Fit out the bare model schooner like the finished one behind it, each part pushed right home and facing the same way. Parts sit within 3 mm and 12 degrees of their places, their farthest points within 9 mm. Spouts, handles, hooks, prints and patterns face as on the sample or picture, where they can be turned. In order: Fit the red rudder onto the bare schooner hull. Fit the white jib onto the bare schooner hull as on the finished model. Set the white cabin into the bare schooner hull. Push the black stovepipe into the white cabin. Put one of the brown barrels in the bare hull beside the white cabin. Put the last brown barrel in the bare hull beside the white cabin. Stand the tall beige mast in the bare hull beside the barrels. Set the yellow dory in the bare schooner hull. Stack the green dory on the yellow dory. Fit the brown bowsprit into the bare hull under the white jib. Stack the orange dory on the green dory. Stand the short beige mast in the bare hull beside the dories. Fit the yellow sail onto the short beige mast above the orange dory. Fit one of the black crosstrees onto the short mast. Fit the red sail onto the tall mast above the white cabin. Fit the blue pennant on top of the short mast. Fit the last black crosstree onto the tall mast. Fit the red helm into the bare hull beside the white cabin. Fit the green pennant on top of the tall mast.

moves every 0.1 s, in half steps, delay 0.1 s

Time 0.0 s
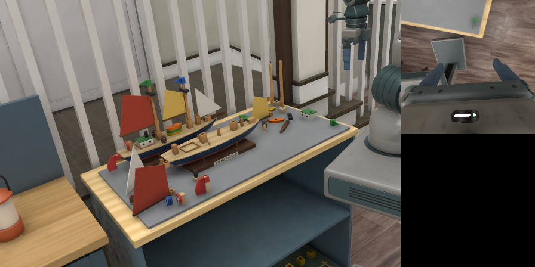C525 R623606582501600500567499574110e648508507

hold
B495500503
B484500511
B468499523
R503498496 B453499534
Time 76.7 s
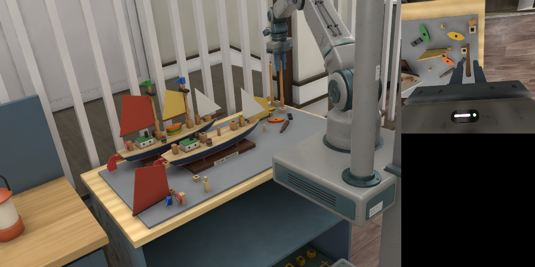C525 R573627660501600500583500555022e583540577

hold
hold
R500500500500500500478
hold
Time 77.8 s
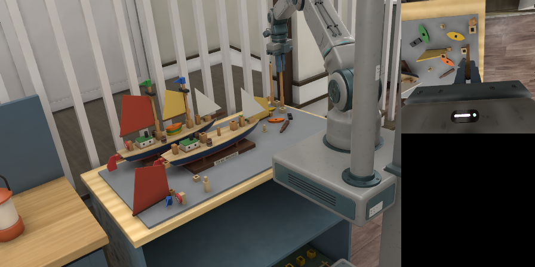C525 R573627660501600500583500555008e583541577

R463448492
R438442482
R421442474
R408446466
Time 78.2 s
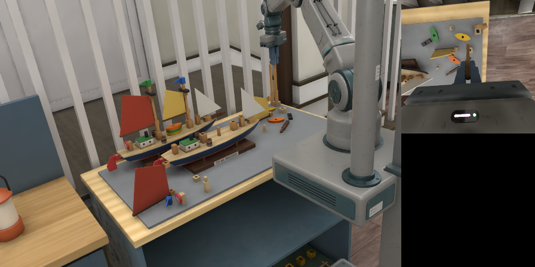C525 R564617658501600500583499555008e580538574

R405452459
R406458453
R409460448
R409464444
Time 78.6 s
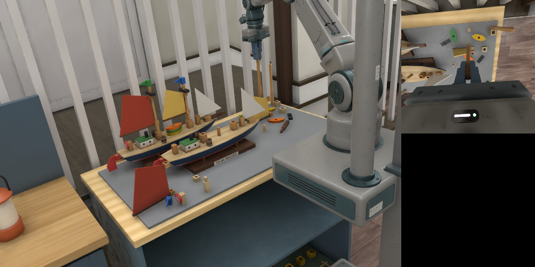C525 R545608649501600500583499555008e572532568

R412466438
R415468432
R418468429
R420472427
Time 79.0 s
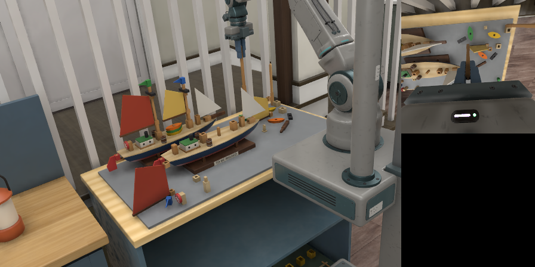C525 R528601636501600500583499555008e566527559

R423474423
R425476420
R428476416
R432480413
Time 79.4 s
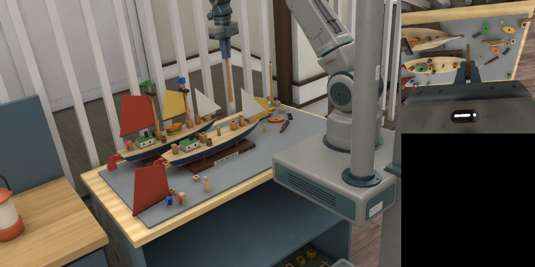C525 R512596621501600500583499555008e561522550

R435482411500502500500
R439484408
R442486406
R446488403
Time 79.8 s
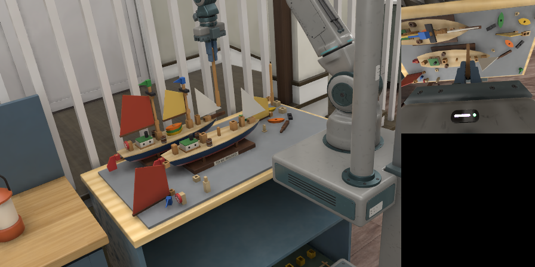C525 R499592603501600501584499555008e559518541

R448492401
R450496401
R454500404
R463508411
